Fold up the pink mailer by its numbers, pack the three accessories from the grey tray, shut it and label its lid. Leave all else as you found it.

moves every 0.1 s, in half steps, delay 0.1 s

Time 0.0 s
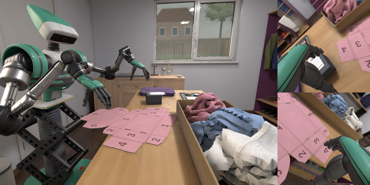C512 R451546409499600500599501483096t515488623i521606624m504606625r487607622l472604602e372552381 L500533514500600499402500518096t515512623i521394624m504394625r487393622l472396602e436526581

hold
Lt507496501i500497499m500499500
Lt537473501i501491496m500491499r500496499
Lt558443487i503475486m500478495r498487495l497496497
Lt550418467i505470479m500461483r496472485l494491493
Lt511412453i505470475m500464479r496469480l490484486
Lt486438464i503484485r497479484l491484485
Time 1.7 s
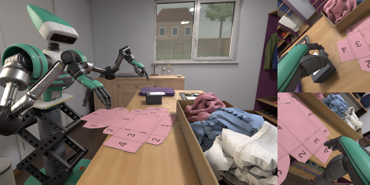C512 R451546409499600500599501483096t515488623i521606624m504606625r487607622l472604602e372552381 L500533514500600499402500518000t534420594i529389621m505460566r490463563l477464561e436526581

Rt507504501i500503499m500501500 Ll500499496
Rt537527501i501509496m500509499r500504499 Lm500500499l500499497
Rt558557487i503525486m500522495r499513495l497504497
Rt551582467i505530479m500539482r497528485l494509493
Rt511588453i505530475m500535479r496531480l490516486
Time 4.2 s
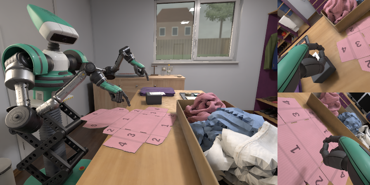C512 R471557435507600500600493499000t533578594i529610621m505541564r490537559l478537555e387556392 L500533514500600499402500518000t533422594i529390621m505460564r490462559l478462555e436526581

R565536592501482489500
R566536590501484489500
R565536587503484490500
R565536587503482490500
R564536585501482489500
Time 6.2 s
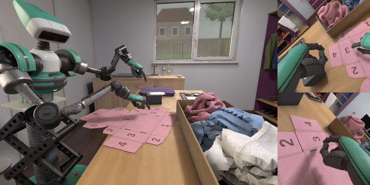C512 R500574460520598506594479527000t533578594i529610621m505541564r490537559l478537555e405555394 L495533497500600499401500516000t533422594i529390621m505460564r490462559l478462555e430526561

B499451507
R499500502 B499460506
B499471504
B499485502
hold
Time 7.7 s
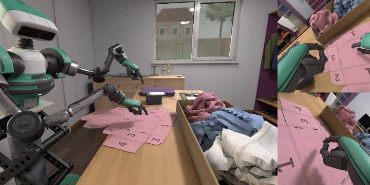C512 R495574436520598506593479530000t533578594i529610621m505541564r490537559l478537555e402555371 L490533473500600499401500513000t533422594i529390621m505460564r490462559l478462555e423526538

L494540521498512495500
L490568537498520490500
L487590547497528487500
L485598551496532487500
L484596553496530487500
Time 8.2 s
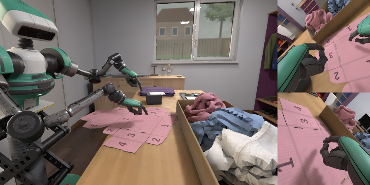C512 R495574436520598506593479530000t533578594i529610621m505541564r490537559l478537555e402555371 L488544479505600498403505525000t533422594i529390621m505460564r490462559l478462555e410530549

L485592551496528487500
L488586550493528487500
L492568541494522490500
L494546529496514494500
L498524513497506496500
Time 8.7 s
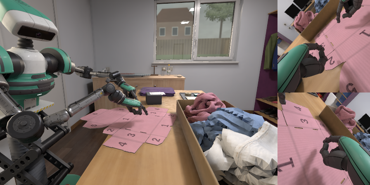C512 R495574436520598506593479530000t533578594i529610621m505541564r490537559l478537555e402555371 L485570494516598490416519550000t533422594i529390621m505460564r490462559l478462555e390523563

hold
L498500499500500500500
hold
R500500500 L500500500
R500510500 L500508500
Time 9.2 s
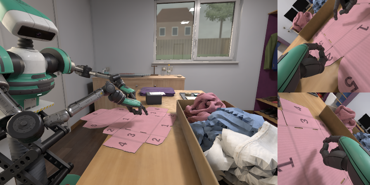C512 R495574436520598506593479530000t533578594i529610621m505541564r490537559l478537555e402555371 L484574496518598489418521553000t533422594i529390621m505460564r490462559l478462555e388521564

R501520498 L500520500
R500530496 L501532503
R500534496 L503536504
R501530498 L502530501
R500524500 L500524500
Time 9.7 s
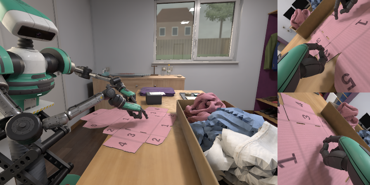C512 R495580435520598506593479530000t533578594i529610621m505541564r490537559l478537555e401556371 L485580496517598489417521553000t533422594i529390621m505460564r490462559l478462555e388524563

R500516500 L498516499
R498514499 L500510500
L500508500
R500510500498500504500i500497501
Ri500496502
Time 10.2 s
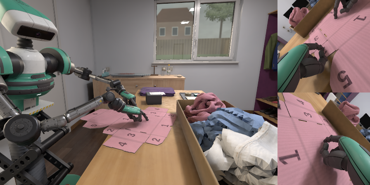C512 R495583435522597507593477529000t533578594i529613620m505541564r490537559l478537555e399557371 L484583496518598488418521552000t533422594i529389621m505460564r490462559l478462555e388526562

Ri500495502 Li501502501
R503510499 Li501503501
Ri501494502 L502506501
L502508501
L500510500i500503501
Ri501494502 L500510500
Ri501494503 Li500504502
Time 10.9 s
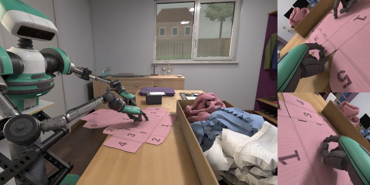C512 R495583435522597507593477529000t533578594i529612620m505541564r490537559l478537555e399557371 L484584496519597488418522552000t533422594i529389620m505460564r490462559l478462555e388526563

hold
R500510500i500493503 Li500505502
Ri500494502
R498512499i500493502
R489514495497498505500i501494502 Li500505502
R480516490497496505500i501493502 L500508500
R467516485497492505500i500490503 L503508499e508500497
R458514481497490505500i500489504 L505508496
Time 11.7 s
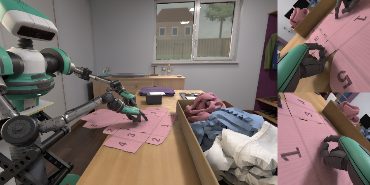C512 R494584435522597507592477530000t533578594i530615619m505541564r490537559l478537555e398558369 L485584496519597488418523552000t533422594i529390621m505460564r490462559l478462555e388526563

R455512477497490505500 L509510491
R456512473497490505500i499485506 L514514487
R456512473499488506500i499483506 L517516480
R456512473499488506500i499485505 L518518473
R456512471496488507500i499484505 L519520467i501501500
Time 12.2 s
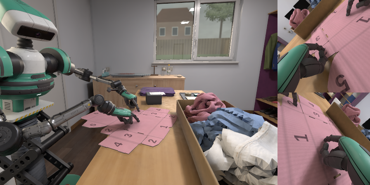C512 R483584430522597509590477538000t533578594i530616619m505541564r490537559l478537555e390560359 L487583494520597487418523552000t533422594i529392622m505460564r490462559l478462555e391529560

R459510470496488507500i499483505 L520522461
R465508468497486505500 L524520454
R470508467497486505500i500484505 L532518447
R478510464496486507500i500484505 L539516437i500504502
R486510461496486507500 L542518427i500504502
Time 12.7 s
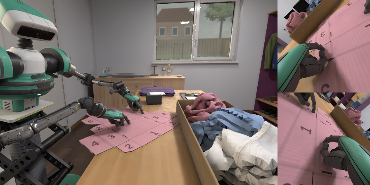C512 R473583422521597512585476547000t533578594i529610621m505541564r490537559l478537555e382558347 L493584483520597487418524552000t533422594i529389620m505460564r490462559l478462555e398539552

R493510461497488505500 L543520421i501501501
R497512462497488505500 L543524421i501497500
R499514470497488505500 L536524433i501496499
R500514478497492505500i500488503 L526524446i499495499
R500514487i501490503 L513518466i499495499
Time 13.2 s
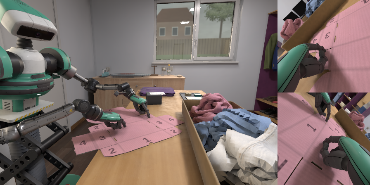C512 R470582413519597514578477557000t533578594i527607623m505541564r490537559l478537555e379552339 L504583464521597486419525553000t533422594i532398624m505460564r490462559l478462555e409547537

R498514495 L505512482i497493499
R498514499i502492502 L502512487i496490498
Li495489497
hold
Ri503493502 Li494486496
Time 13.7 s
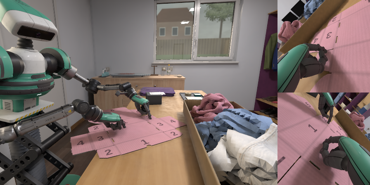C512 R470582411519597514578476558000t533578594i527605623m505541564r490537559l478537555e378551338 L506582461520597487419524554000t533422594i533401625m505460564r490462559l478462555e412547534

Ri503494502 Li493485495
Ri504495501 L505516496504506506500i493484495
L512516504504518506500i492483494
Ri503495501 L518514509504526505500i492484494
R500512500495496504500i503497501 L522512514504528505500i491483493
L524506515504528505500i492483492
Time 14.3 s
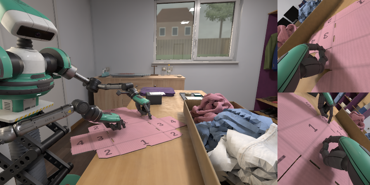C512 R470582411519597514578477558000t533578594i529607622m505541564r490537559l478537555e378551338 L506583461517597485425523563000t533422594i530396623m505460564r490462559l478462555e414545534

R499512502497498505500i502497501 L521498511504530502500i495490495
L518490509500528500500i501499500
Ri501498501 L514488507500524500500i505508504
L511488505500518500500i506511506
Ri501498501 L507488504500510500500i506510504
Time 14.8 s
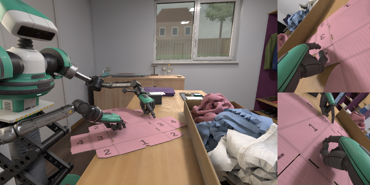C512 R470582411518597514578477559000t533578594i530608622m505541564r490537559l478537555e378551337 L511583464512598483445521581000t533422594i522378616m505460564r490462559l478462555e420542530

Ri501498501 L504488502500504500500
L502486501
Ri500498501 L502490501
L502496501
Ri500498500
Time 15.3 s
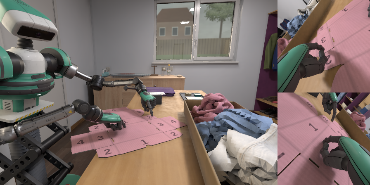C512 R470582411518597514577477559000t533578594i530609622m505541564r490537559l478537555e378551338 L512579465511598483451521585000t533422594i529390621m505460564r490462559l478462555e421540529

hold
hold
Ri500498501
R497506501i500497501 L496502500499498502500
R500498500 L478500495498492499500
R500486500i500497501 L453496491496482498500e461506550
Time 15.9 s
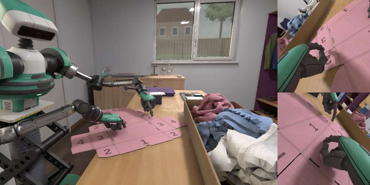C512 R470582411517597514577478559000t533578594i529610621m505541564r490537559l478537555e378551338 L511579465511598482449521584000t533422594i529390621m505460564r490462559l478462555e421540529

R503468499500502500500 L422492485495470497500
R509456491501504498500i500500501 L405488479494464495500
R528464476501512498500i500502500 L418488480494470495500
R549480458502522496500 L445492485495480497500
R568494443502532496500 L475498492
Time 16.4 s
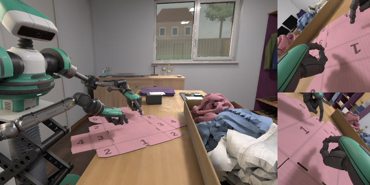C512 R474574407519597513581477554000t533578594i529609622m505541564r490537559l478537555e381549337 L492576461520596482431527567000t533422594i529390621m505460564r490462559l478462555e407542544

R578502436502536496500 L494500495499498502500
R578504436500536496500
R571504440500532496500 L500500500
R555500454500526496500e520498513
R536500469499518497500
